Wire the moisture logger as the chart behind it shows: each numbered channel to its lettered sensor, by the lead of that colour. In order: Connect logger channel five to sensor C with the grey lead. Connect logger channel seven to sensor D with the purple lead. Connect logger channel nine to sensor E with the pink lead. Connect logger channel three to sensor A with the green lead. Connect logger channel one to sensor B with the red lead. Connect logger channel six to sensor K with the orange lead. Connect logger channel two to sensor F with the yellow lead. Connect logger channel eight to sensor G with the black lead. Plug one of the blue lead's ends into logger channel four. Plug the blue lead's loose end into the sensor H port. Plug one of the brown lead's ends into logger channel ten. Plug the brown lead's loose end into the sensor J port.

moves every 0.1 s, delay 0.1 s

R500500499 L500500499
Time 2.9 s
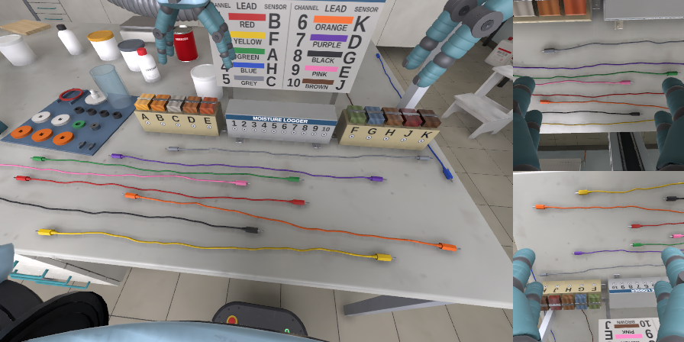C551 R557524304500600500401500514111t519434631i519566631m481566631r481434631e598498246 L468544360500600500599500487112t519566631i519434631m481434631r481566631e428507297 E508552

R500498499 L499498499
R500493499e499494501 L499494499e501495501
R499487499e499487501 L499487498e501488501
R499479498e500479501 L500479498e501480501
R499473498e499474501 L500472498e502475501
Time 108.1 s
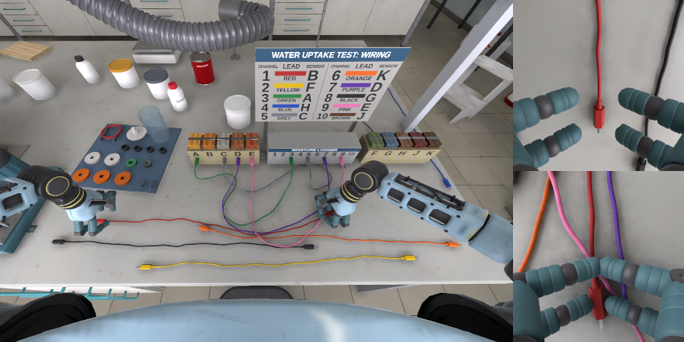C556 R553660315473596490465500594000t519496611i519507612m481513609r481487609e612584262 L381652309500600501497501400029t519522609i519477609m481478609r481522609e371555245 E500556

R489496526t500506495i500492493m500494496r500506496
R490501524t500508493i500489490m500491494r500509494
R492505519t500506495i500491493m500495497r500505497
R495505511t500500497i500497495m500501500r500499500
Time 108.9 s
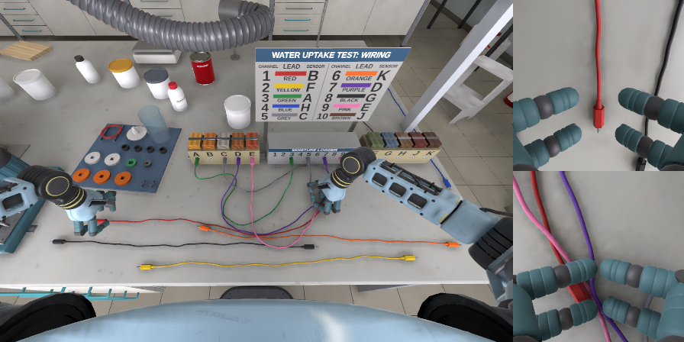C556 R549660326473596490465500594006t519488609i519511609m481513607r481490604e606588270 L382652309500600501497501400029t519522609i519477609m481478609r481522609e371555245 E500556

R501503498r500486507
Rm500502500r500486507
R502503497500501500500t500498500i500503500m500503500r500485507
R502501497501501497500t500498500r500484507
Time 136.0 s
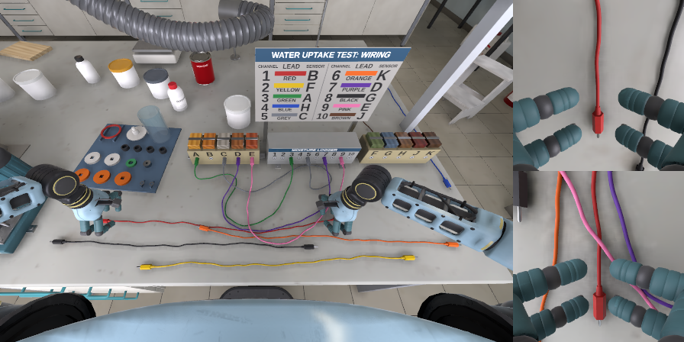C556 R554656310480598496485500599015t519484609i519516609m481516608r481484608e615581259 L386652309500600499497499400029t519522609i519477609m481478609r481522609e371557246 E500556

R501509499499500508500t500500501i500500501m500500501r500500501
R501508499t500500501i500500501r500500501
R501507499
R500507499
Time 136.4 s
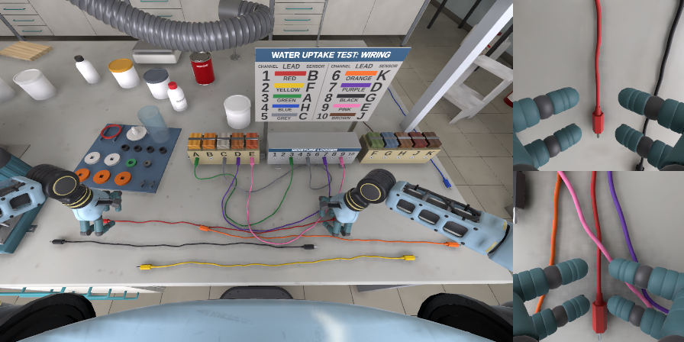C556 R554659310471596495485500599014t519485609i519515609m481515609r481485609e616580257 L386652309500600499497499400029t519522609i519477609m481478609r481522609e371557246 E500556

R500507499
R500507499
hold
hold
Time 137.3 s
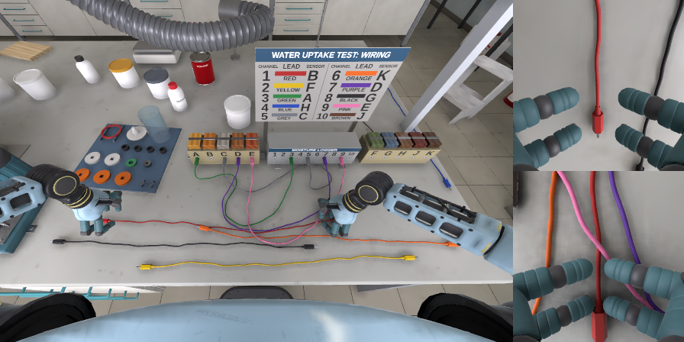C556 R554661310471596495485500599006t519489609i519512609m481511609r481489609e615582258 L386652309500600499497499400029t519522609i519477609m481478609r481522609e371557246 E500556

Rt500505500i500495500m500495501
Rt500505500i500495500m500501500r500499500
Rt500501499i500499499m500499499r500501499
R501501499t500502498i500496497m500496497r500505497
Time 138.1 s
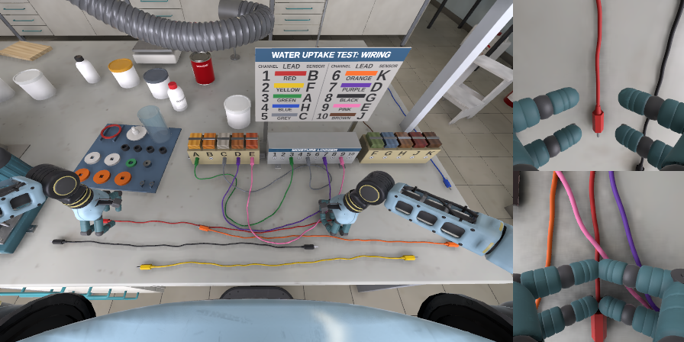C556 R554660310471596495485500599000t519495608i519506608m481508608r481492608e616581257 L386652309500600499497499400029t519522609i519477609m481478609r481522609e371557246 E500556

R521490500500503500500r500504498 L518499499
R526495501500505500500 L521499499
R529499501500506500500t500502499 L523499499
R531501502500507500500 L522500499
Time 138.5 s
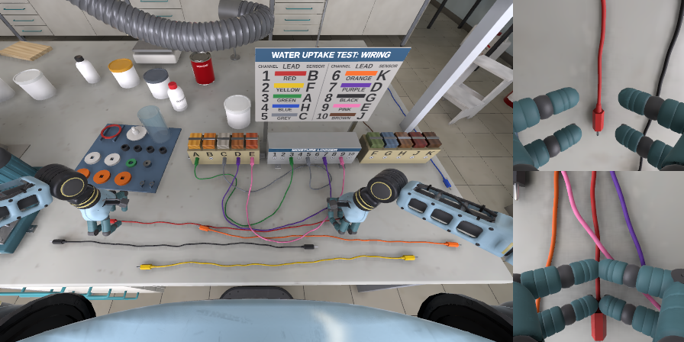C556 R561658310471596496488500599000t519494608i519506608m481508609r481492609e618577255 L392652309500600500498500400029t519522609i519477609m481478609r481522609e371558246 E500556

R529503501500506500500 L520500499500499500500
R522507500500505500500 L516500499
R515510500 L512500499
Rt500498500i500501499m500499498r500501498 L508499499
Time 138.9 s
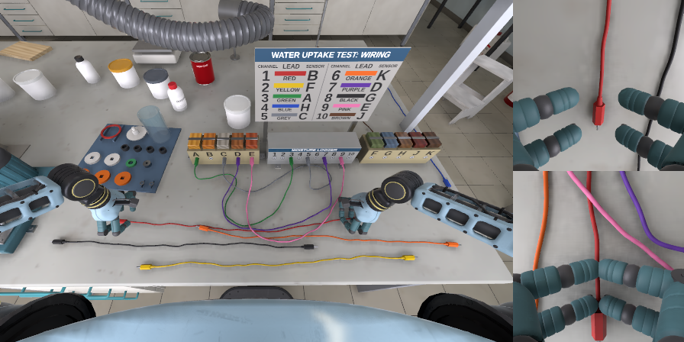C556 R569659311471596498495500600000t519494608i519506608m481508609r481492609e620573253 L398652309500600500499500400029t519522609i519477609m481478609r481522609e372560247 E500556

R503505499t500492500i500507500m500506499r500495499
Rt500488501i500511501m500510500r500491500
Ri500511501m500510500r500490500
L500500499
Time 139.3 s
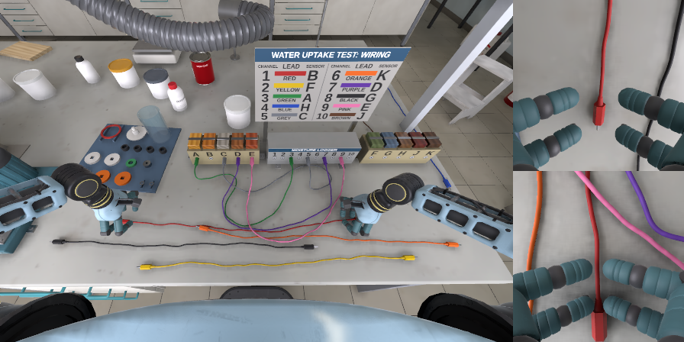C556 R570661311471596498496500600011t519486609i519513609m481514609r481486609e620574253 L399652309500600500499500400029t519522609i519477609m481478609r481522609e372561247 E500556

Rm500503500r500497500
Rr500499500
R500499499t500495500i500504500m500504500r500496500
R500497499500500496500i500504500
R500495499501500491500
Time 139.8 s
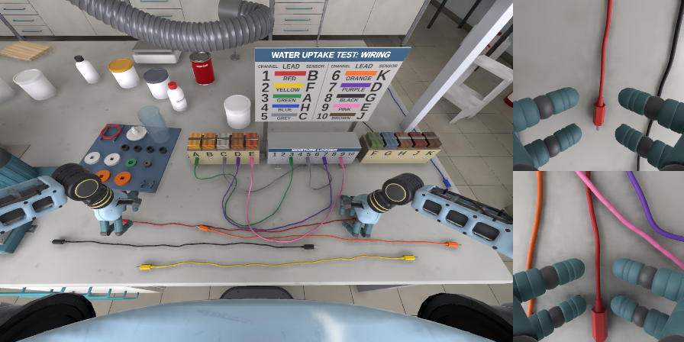C556 R570661311471596498496500600023t519480610i519520609m481520609r481480609e620574253 L399652309500600500499500400029t519522609i519477609m481478609r481522609e372561247 E500556

R500493500501500488500
R501492500501501486500
R501490500501501485500
R501488499501500485500
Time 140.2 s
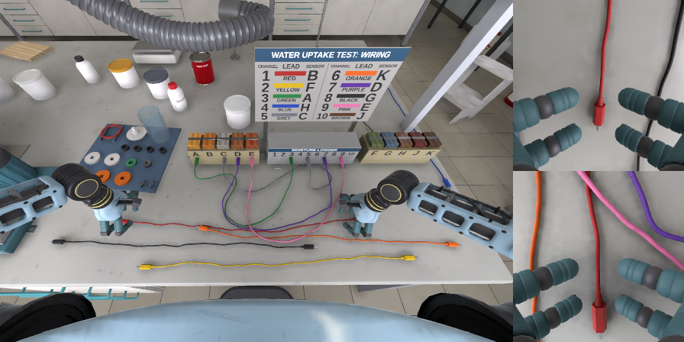C556 R570659311481598499496500600029t519477610i519522609m481522609r481478609e620574254 L399652309500600500499500400029t519522609i519477609m481478609r481522609e372561247 E500556

R500487499500500487500
R500486499500500488500
R500487499
R500488500
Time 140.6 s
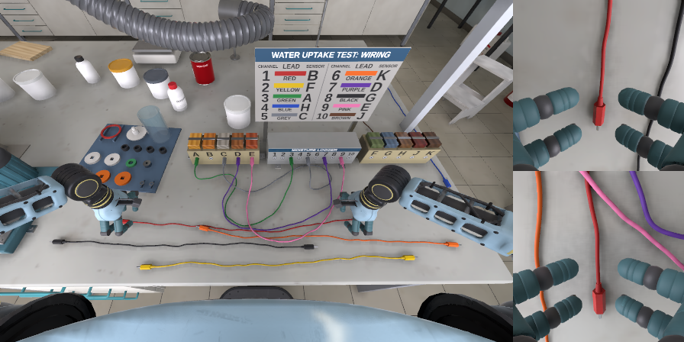C556 R571655311498600500496500600029t519477610i519522609m481522609r481478609e619575256 L399652309500600500499500400029t519522609i519477609m481478609r481522609e372561247 E500556

R500490499
R500492499e502494502
hold
hold
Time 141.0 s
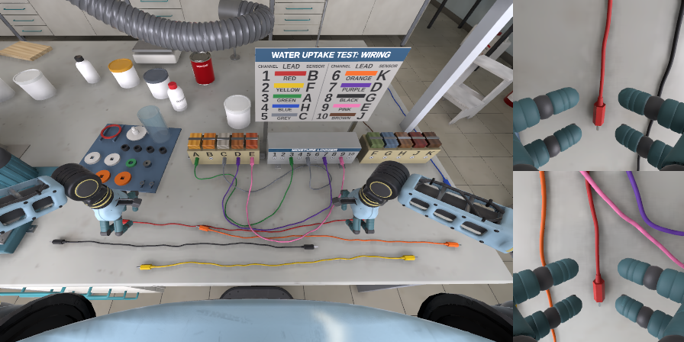C556 R571652311500600500496500600029t519477610i519522609m481522609r481478609e619574256 L399652309500600500499500400029t519522609i519477609m481478609r481522609e372561247 E500556

hold
hold
R501507499501499500500t500506500i500495500m500495500r500505500 L502507498500502500500t500495500i500505500m500505500r500495500
R502514499501498500500 L503514497500504501500
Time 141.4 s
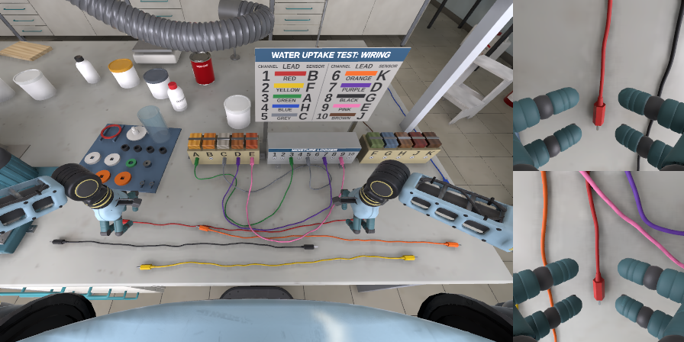C556 R571652311500600500496500600029t519477610i519522609m481522609r481478609e619574256 L399652309500600500499500400029t519522609i519477609m481478609r481522609e372561247 E500556

R502522498i500495500m500495500r500505500 L504521497500505501500t500495500i500505500
R502524498500498500500t500502499 L504524497500505500500t500496500i500505500m500505500r500495500
R501523499t500502498i500497498m500497498r500503498 L503523498t500499499i500502499m500502499r500498499
R500520499t500502500i500497500m500498500r500502500 L501520498t500498500i500502500m500502500r500497500
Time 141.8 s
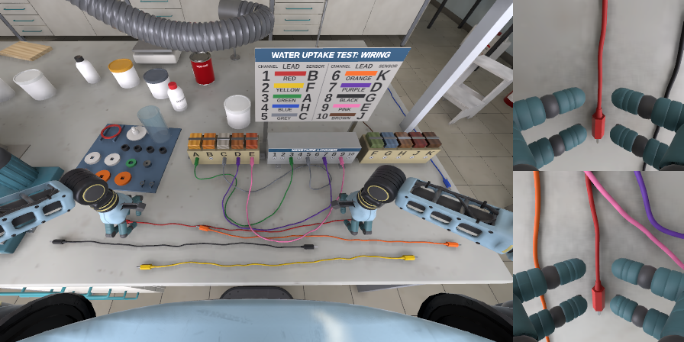C556 R572657311500600500494500600018t519483609i519518609m481517609r481483609e618576257 L400657309500600500495500400018t519517609i519483609m481483609r481518609e373565248 E500556

R500516499t500502499i500497498m500497499r500503499 L501516498t500498499i500503499m500503499r500498499
R501512499t500504498i500495497m500495497r500505497 L500512498t500501501i500500501m500500501r500500501
Rt500501500i500499500m500499500r500501500 Lt500499500i500503499m500503499r500497499
Rt500499501i500501501m500501501r500499501 Lt500500501i500499501m500499501r500500501
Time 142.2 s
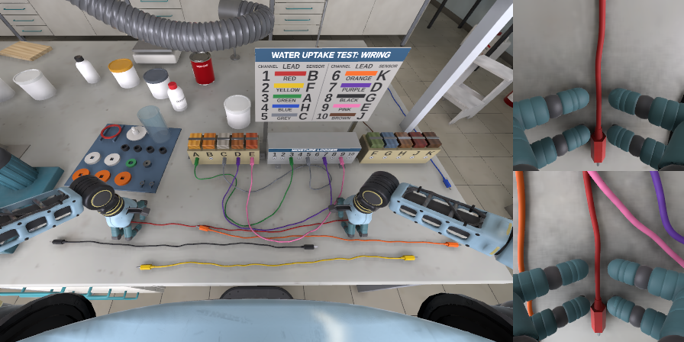C556 R571663311500600500493500600012t519486608i519514608m481514608r481486608e617579257 L400663309500600500493500400013t519515608i519486608m481486608r481515608e374568249 E500556

R500502499m500502502
Rt500503502i500497502m500497502r500503502 Lt500496502i500503502m500503502r500497502
hold
Lt500496501i500504501m500504501r500496501
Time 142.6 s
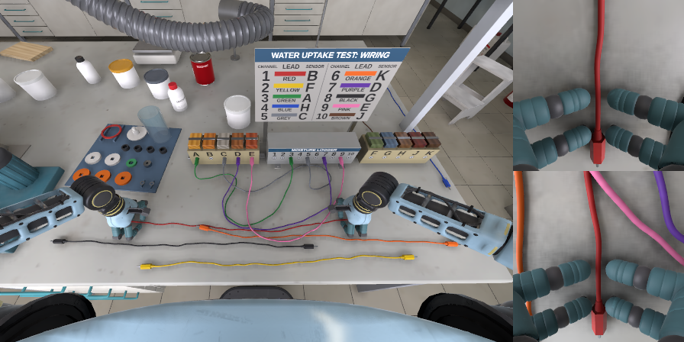C555 R571664312500600500493500600010t519487607i519513607m481513608r481487607e617579258 L400663309500600500493500400011t519514608i519486608m481486608r481514608e374569249 E500556

Rt500504501i500496501m500496501r500504501 Lt500496501i500504501m500504501r500496501
Rt500504501i500496501m500501501r500499501 L500504500t500496501i500504501m500499501r500500501
Rt500504501i500496501 Lt500496501i500504501
Rt500504501i500496501 Lt500496501i500504501r500502501
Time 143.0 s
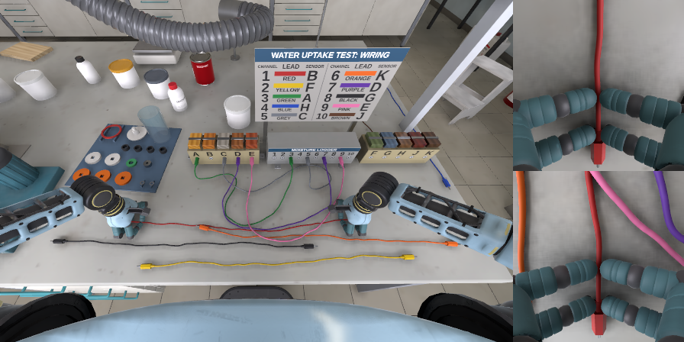C555 R571663312500600500493500600000t519493608i519508608m481510608r481490608e617579258 L400663309500600500493500400000t519507608i519491608m481490608r481510608e374569250 E500556

Rt500499501i500500501m500500501r500500501 Lt500499501i500502501
Rt500501499i500497499m500497499r500503499 Lt500499499i500502499m500503499r500497499
Rt500503497i500494496m500493496r500507496 Lt500497497i500506496m500507496r500494496
Rt500505497i500492495m500492495r500508495 Lt500495496i500508494m500509495r500491495
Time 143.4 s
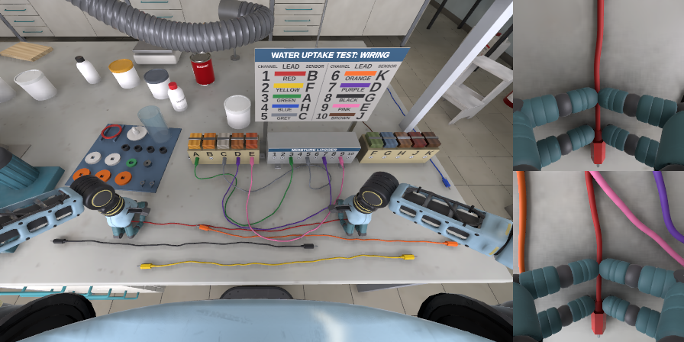C555 R571663312500600500493500600000t519493609i519508609m481511609r481489608e617579258 L400663309501600500493500400000t519506609i519492609m481489608r481511608e374569250 E500556

R501502500 L500503499i500507495m500507496r500493496
R501500500i500493496 L500501499
R501499500 L500499499t500496498
R500496499 L500496499
R500489499 L500489499
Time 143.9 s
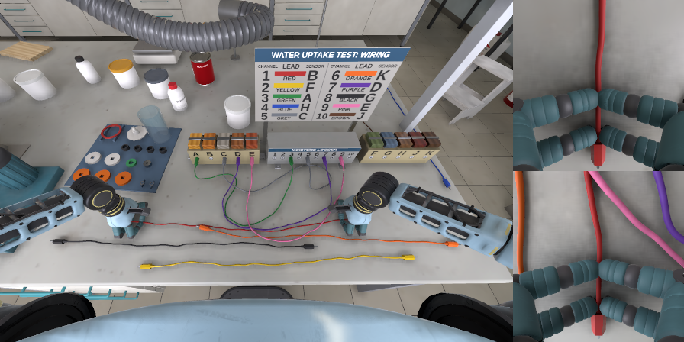C555 R572663311500600500493500600000t519494608i519507608m481509607r481491607e617579257 L400663309500600500493500400000t519506608i519493607m481491607r481508607e374569249 E500556

R498480499t500504498i500494496m500495497r500505497 L502481499
R495472498t500502499i500496498m500497499r500503499 L505472498i500506497m500505497r500495497
R492468498i500497498m500498499r500502499 L508468498
R491470498m500497499r500503499 L510469498i500506496m500506496r500494496
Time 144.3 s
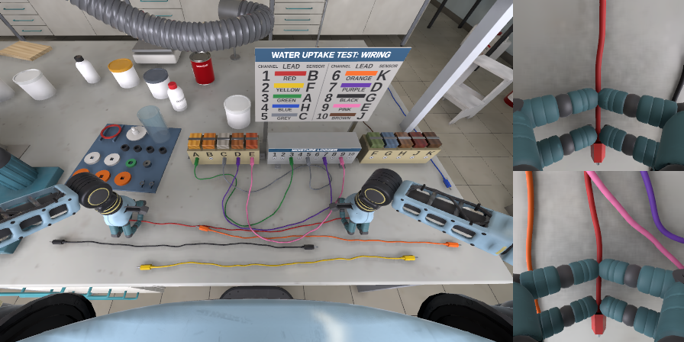C556 R571658311500600500493500600000t519494609i519507609m481509608r481491608e618577256 L401659308500600500493500400000t519506608i519493608m481491608r481508608e373565248 E500556

R492475499t500503498i500495497m500496498r500504498 L509474499i500507495r500493496
R495484499m500495497r500505497 L506483499m500507496
Rm500496497r500504497
R499496499t500502499i500497498m500497498r500503498
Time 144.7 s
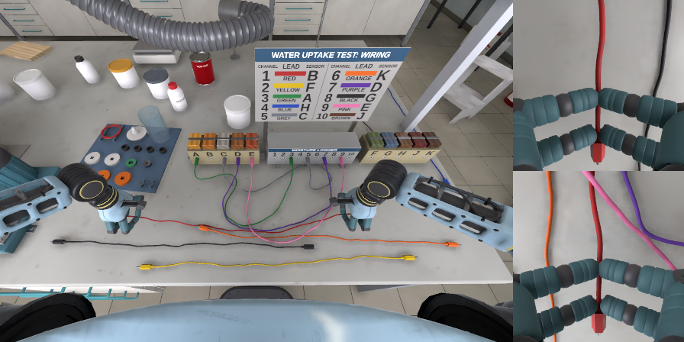C556 R568650311500600500493500600000t519494609i519507609m481509609r481491608e619574257 L404650308500600500493500400000t519506608i519493608m481491608r481508608e372561247 E500556

Lt500495497
Li500507496m500506496r500494496
Lt500498499i500504498m500503498r500497498
R498497500500498500500 L503497499500502501500
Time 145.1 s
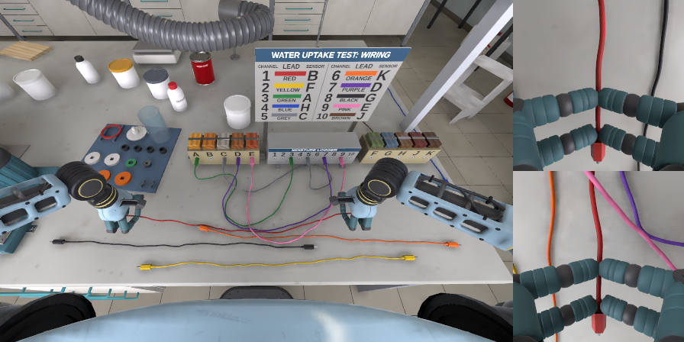C556 R568649311500600500494500600000t519494609i519508609m481509609r481491608e619574257 L404649308500600500493500400000t519506609i519493608m481491608r481508608e372561247 E500556

R494493501500495499500 L507493501500505501500
R487486503500490499500 L513486503500510502500t500497498i500505497m500504497r500496497
R481480504501486498500 L519480506500514502500t500496498m500505497r500495497
R476475506501482498500 L523475507500518502500t500496497i500506496m500506496r500494496
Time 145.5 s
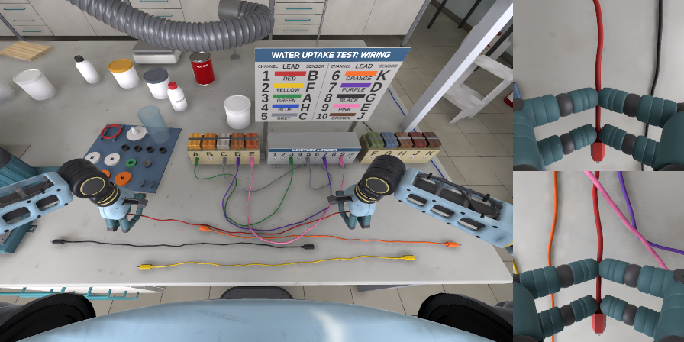C556 R566646312501600500487500599000t519494609i519508609m481509609r481491608e618575258 L406647309499600500487500401000t519506609i519493609m481491609r481509609e372561248 E500556

R475472507501480498500 L525472508501520501500
R474472507500479498500 L526472508501521501500t500495496i500508495m500507495r500493495
R474473508500479498500 L526474508501521501500
R473477508500479499500 L526477509500521502500t500496497i500507496r500494496
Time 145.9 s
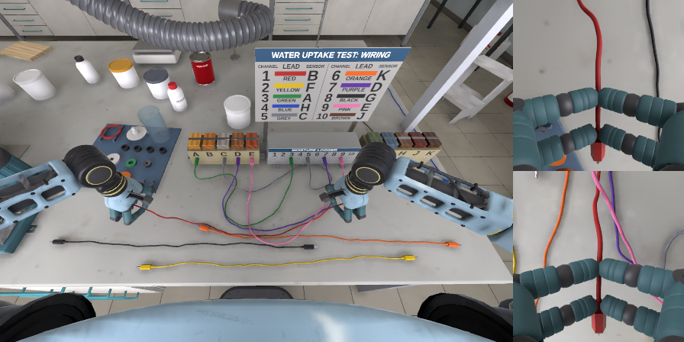C556 R558638314503600501466500594000t519494609i519508609m481509609r481491608e615577263 L414638312497600501466500406000t519506609i519493609m481491609r481508608e373563250 E500556

R473481510501479499500 L526481511501520502500t500497499i500504498m500503498r500497498
R474487510501479499500 L526486512501520502500
R474491512501479498500 L526491512501520501500t500497498
R474495512501479498500 L525495513501521501500m500504498
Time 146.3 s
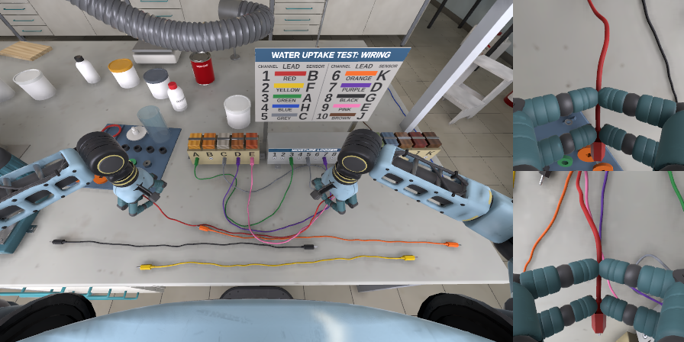C556 R549632317504600503445500583000t519494609i519508609m481509609r481491608e610580271 L422632316496600503445500416000t519506609i519493609m481491609r481508609e375569255 E500556

R474498513501479499500 L525498514501521501500
R474500513501480499500 L525500514501521501500
R475501514502480499500 L525501515501521501500
R475501514502479499500 L525501515502521501500
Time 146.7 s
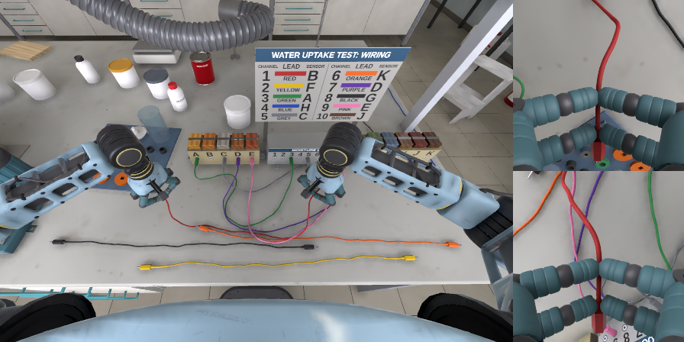C556 R541632322505600504427501569000t519494609i519508609m481509609r481491608e604582278 L430632320495600504427500431000t519506609i519493609m481491609r481508609e380575261 E500556

R475501514502479499500 L526501515502521501500
R475501514502479500500 L525501515502521501500
R475501515501479500500 L525501515501521501500
R475501515501479500500 L525501516501520500500
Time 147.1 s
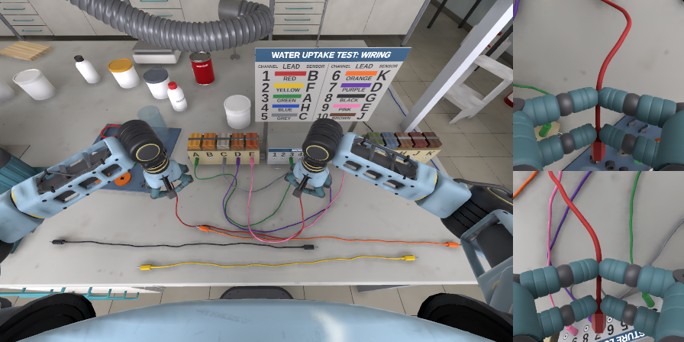C556 R532632327504600507412500547000t519494609i519508609m481509609r481491608e595584285 L439632326496600507412499453000t519506609i519493609m481491609r481508609e386581269 E500556

R475500515501479500500 L525500516501521500500
R475500515501479500500t500503498i500495497m500496498r500504498 L525500516501521500500
R476500515500479501500m500495497r500505497 L524500516501521500500
R476501515500480501500m500496498r500504498 L524501516500520500500
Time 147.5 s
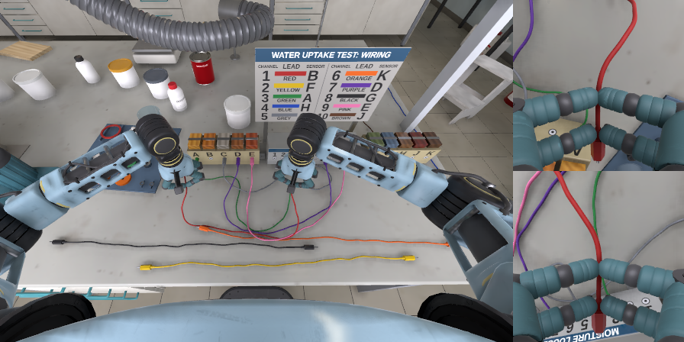C556 R525632332503600508404500529000t519494609i519507609m481509609r481491609e590584289 L446633331497600508404499471000t519506609i519493609m481491609r481508609e391583274 E500556

R477502515500480500500m500495497r500505497 L524502516500520500500
R479508516501482500500t500504497i500494496m500494496 L521508517500518499500
R482517518501485500500r500506496 L518518518501515499500
R487527517501489500500t500505496i500492494m500493495r500507495 L513527518501511500500
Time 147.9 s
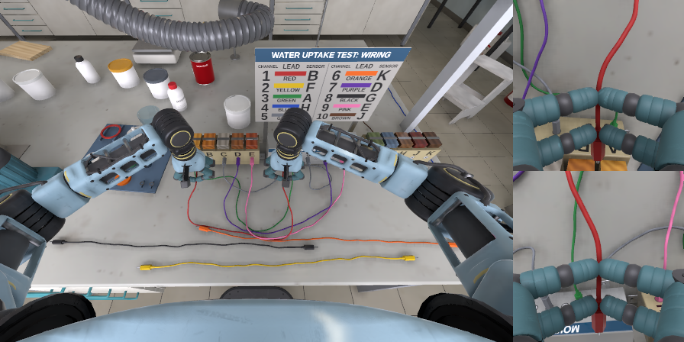C556 R517634337501600508400500507000t519494609i519507609m481509609r481491609e583583293 L453634337499600508400500492000t519506609i519493609m481491609r481508609e397584280 E500556

R493533516 L508534516501506500500
R497536514t500504498i500495497m500495497r500505497 L503536514
R500537513501499501500t500503499i500496498m500497498r500503498e488507500 L501537512
R501535511e488506501 L500534511
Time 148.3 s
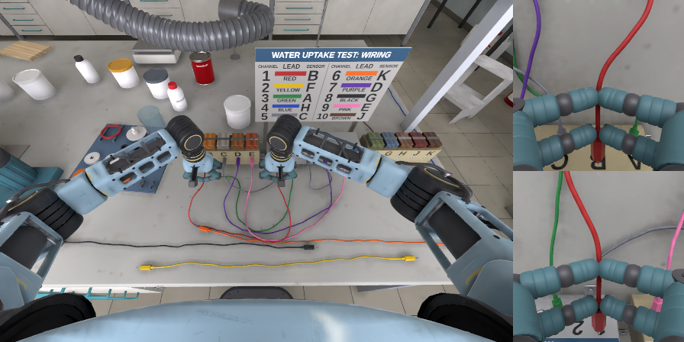C556 R514644343501600508400501500000t519494609i519507609m481509609r481492609e577585294 L455645342500600508400500500000t519506609i519493609m481491609r481508609e402587282 E500556

R501531510t500503498 L500530510
R501523507 L500523507
R501514504
L500506500
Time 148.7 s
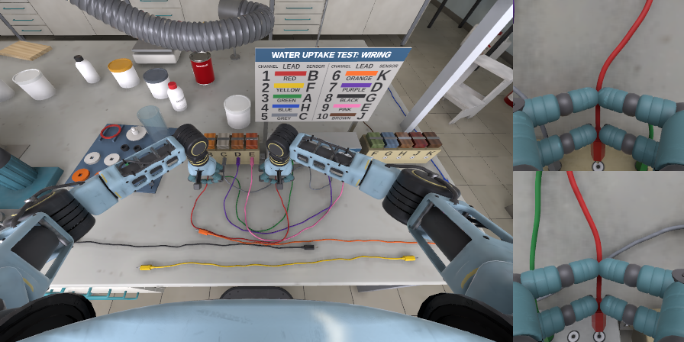C556 R514654346500600509400500499000t519494609i519507609m481509609r481491609e574587294 L455654346500600508400500500000t519506609i519493609m481491609r481508609e406589283 E500556

hold
hold
hold
hold
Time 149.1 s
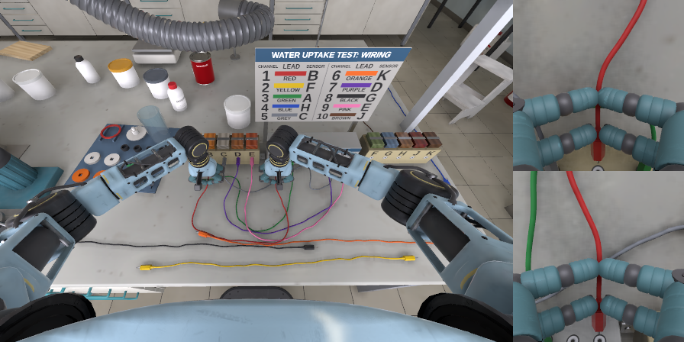C556 R514655346500600509400500500000t519494609i519507609m481509609r481491609e574587294 L455655346500600509400500500000t519506609i519493609m481491609r481508609e406590283 E500556

hold
hold
hold
hold
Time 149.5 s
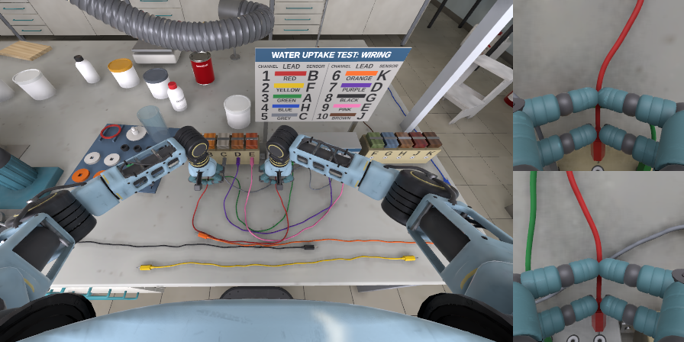C556 R514655346500600509400500500000t519494609i519507609m481509609r481491609e574587294 L455655346500600509400500500000t519506609i519493609m481491609r481508609e406590283 E500556

R501499500 L500499500
R501499503 L500499503
R500499505500499499500 L501499505
R500499506 L501499507
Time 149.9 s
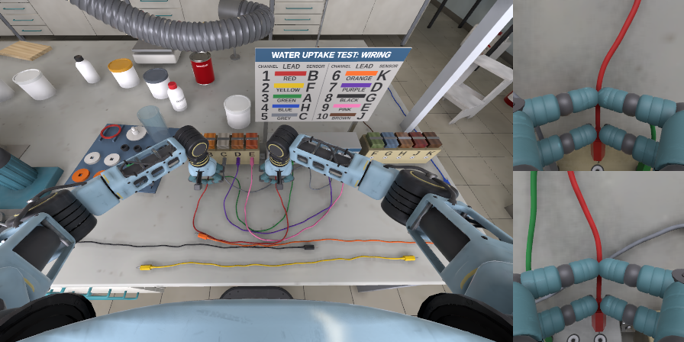C556 R514655347500600509400500500000t519494609i519507609m481509609r481491609e574587294 L455655347500600509400500500000t519506609i519493609m481491609r481508609e407590283 E500556

R500500506 L501499507501499500500
R500499507500500500500 L500499507
R500499507 L500499506
R500499506 L500498506
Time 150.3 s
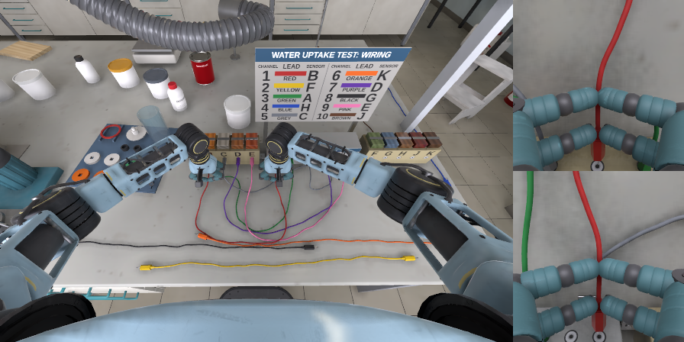C556 R514655350500600509400500499000t519494609i519507609m481509609r481491609e571586295 L455655349500600509400500499000t519506609i519493609m481491609r481508609e408590285 E500556

R501499506 L500499506
R501499506 L500499506
R501499506 L501499506
R500499506 L501499507
